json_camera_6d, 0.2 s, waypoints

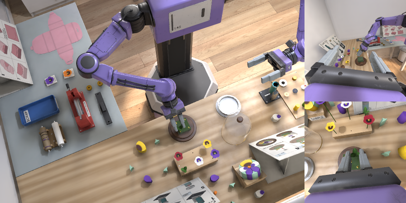R 122 112 1521, 32 82 47, -90 41 -11, 27. L 416 -119 1325, -91 41 -3, -31 -65 69, 94. Base. Camera 2332, -8 -41 -91
{"right": {"position": [0.122, 0.112, 1.521], "rotation": [0.281, 0.388, -0.878, -0.904, 0.414, -0.106], "gripper": 0.027}, "left": {"position": [0.416, -0.119, 1.325], "rotation": [-0.265, -0.638, -0.723, -0.312, -0.653, 0.690], "gripper": 0.094}, "base": [0.000, 0.000, 0.000]}

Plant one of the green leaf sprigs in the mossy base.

{"right": {"position": [0.123, 0.115, 1.527], "rotation": [0.281, 0.388, -0.878, -0.905, 0.413, -0.108], "gripper": 0.023}, "left": {"position": [0.415, -0.119, 1.325], "rotation": [-0.265, -0.638, -0.723, -0.311, -0.653, 0.690], "gripper": 0.094}, "base": [0.000, 0.000, 0.000]}
